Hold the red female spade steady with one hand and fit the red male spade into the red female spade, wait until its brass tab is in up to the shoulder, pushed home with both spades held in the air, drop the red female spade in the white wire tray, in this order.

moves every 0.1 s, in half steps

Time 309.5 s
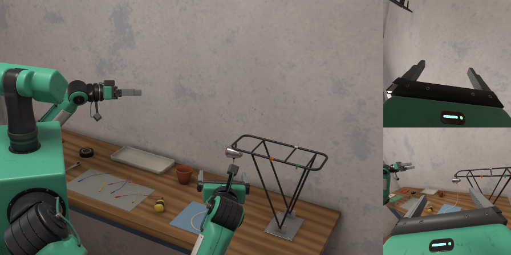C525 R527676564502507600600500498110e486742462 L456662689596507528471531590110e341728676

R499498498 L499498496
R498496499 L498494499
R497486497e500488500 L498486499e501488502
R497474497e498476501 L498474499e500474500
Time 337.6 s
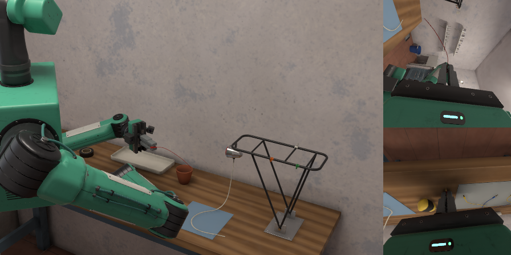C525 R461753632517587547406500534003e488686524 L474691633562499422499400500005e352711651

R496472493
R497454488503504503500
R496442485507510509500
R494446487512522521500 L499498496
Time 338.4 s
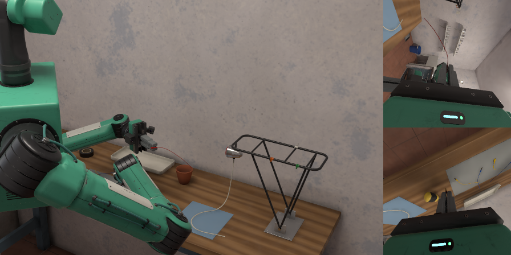C525 R459737629507582556425468558003e490691512 L475691632562499422499400500005e353711651

R495468491515540546500 L506498490
R497468490515538546500 L506498490
R499466488513538546500 L504498491
R501466487511538547500 L504498491
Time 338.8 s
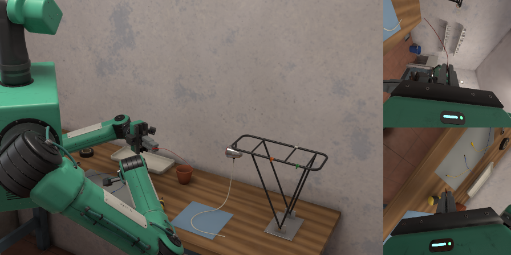C525 R459732627499578563454444569003e485699503 L476691631562499422499400500005e354711650

R501468487509536547500 L506498490
R501468487510534549500 L506498490
R502468485508534552500 L506498490
R503468482506532552500e465532472 L504498491
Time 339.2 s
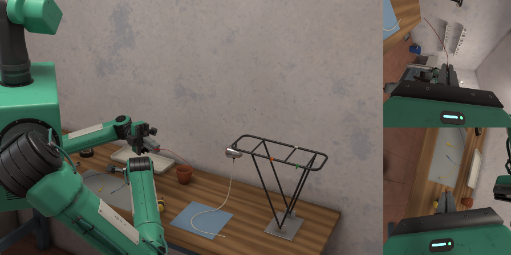C525 R460724625488570570502429571003e478706496 L478691629562499422499400500005e355712650

R503466482504532551500 L504498491
R507468481502530551500 L506498490
R507466481501528554500 L506498490
R511466480501528556500 L506498490
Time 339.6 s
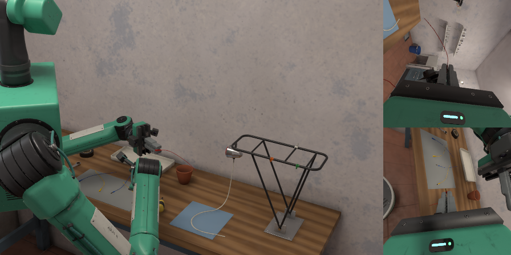C525 R461717621478562575543437564003e472711491 L479691628562499422499400500005e356712650

R511468480499526554500 L506498490
R511468478497524555500 L503498489
R512468478495524557500e470516488 L504498491501500502500
R512468478495522557500e470516490 L504498491
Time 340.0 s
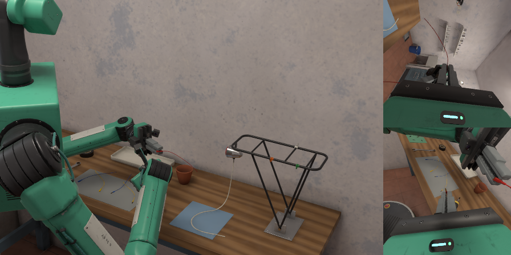C525 R464711617469552579576463554003e466715487 L480691626562500422500400500005e357713650

R512468478493520556500e475514492 L506498490
R515470479491520557500 L505498488
R513470480492518558500 L506498490
R514470482490516559500 L504498491
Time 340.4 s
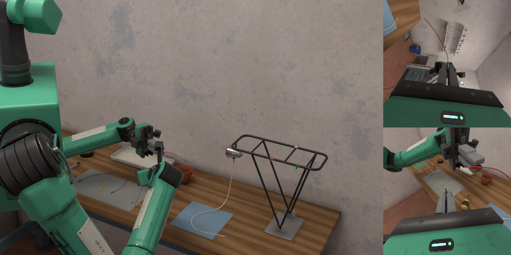C525 R467704613461542582590501543003e461717486 L481691624562500422500400500005e358713650

R512472482487514558500 L504498491
R511474487487512558500 L506496490
R511474487487510558500 L506496490
R509474489485510558500e485506515 L506498490
